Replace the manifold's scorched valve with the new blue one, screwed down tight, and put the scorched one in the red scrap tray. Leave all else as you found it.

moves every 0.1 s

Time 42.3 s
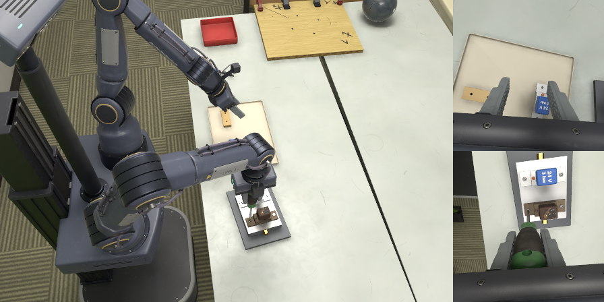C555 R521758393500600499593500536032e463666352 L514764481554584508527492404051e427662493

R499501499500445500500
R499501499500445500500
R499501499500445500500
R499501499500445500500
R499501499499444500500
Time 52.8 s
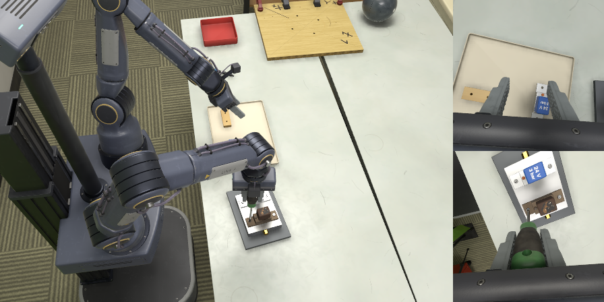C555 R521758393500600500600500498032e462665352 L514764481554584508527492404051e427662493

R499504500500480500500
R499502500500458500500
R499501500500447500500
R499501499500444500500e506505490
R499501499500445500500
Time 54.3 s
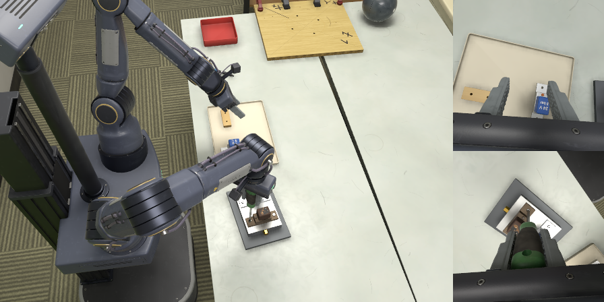C555 R520758393500600500408500539032e468671341 L514764481554584508527492404051e427662493

R499501499500444500500
R500501499500444500500
R500501499499445500500
R500501499499444500500e509511490
R500501499500444500500
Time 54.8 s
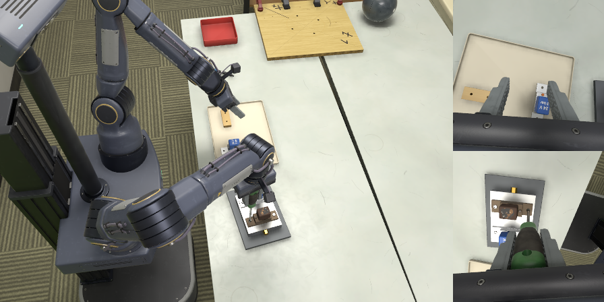C555 R521758392500600499417500444032e471675337 L514764481554584508527492404051e427662493

R500501499500444500500
R499501500500445500500
R499501500499444500500
R500501500500447500500
R500501499500466500500
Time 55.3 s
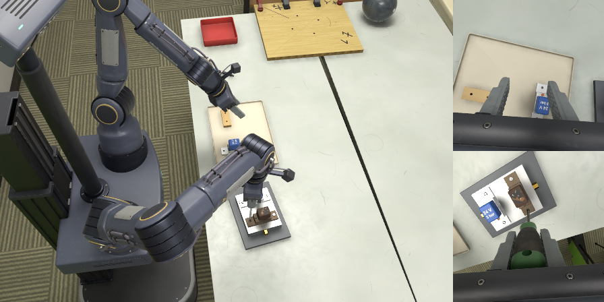C555 R521758392500600500496500400032e474680333 L514764481554584508527492404051e427662493

R499501499500486500500
hold
hold
R499492499500504500500
R499484500500511500500
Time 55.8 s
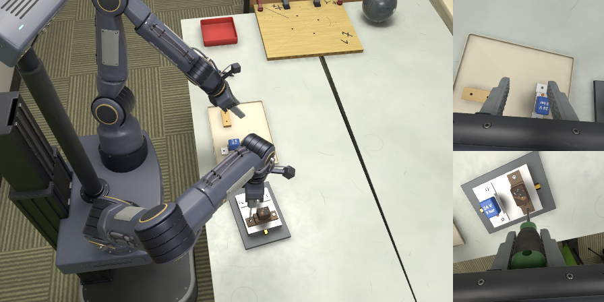C555 R521756392500600500497500400032e474680332 L514764481554584508527492404051e427662493

R499482500500523500500e495493503
R499485500500534500500e495493505
R500487500500540500500
R499487500500543500500
R499487500500543500500
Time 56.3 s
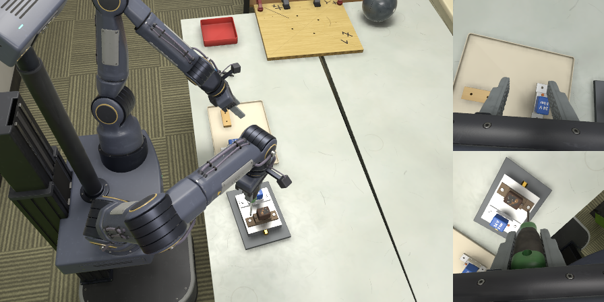C555 R521749392500600500437500422032e470675335 L514764481554584508527492404051e427662493

R500488500500543500500
R501490501500543500500
R503491501500543499500
R505493502500543500500
R506494502500543500500
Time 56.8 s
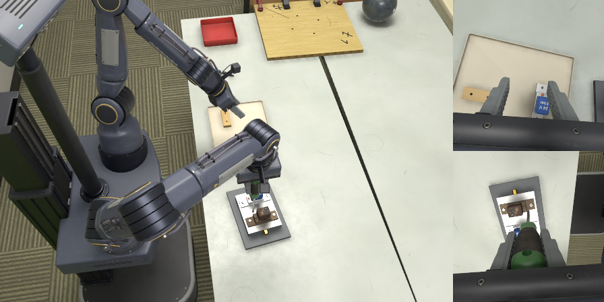C555 R523745393500600500401500489032e467672339 L514764481554584508527492404051e427662493

R508496503500544500500
R509498503500543499500
R510499503500542500500e508502507
R511499504500543500500e509503508
R511499504500542500500e507502509
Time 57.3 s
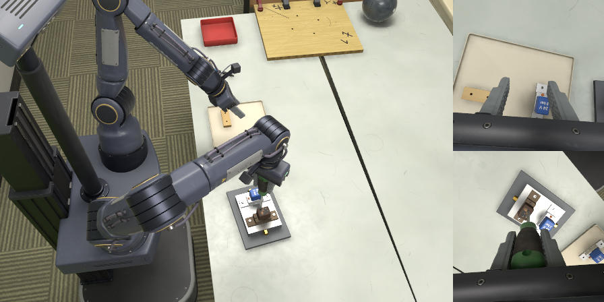C555 R528744395500600500421500562032e470672344 L514764481554584508527492404051e427662493

R510499504500543499500e506500510
R510499503500543499500
R511499503500544500500
R511499503500543500500
R510500504500542500500
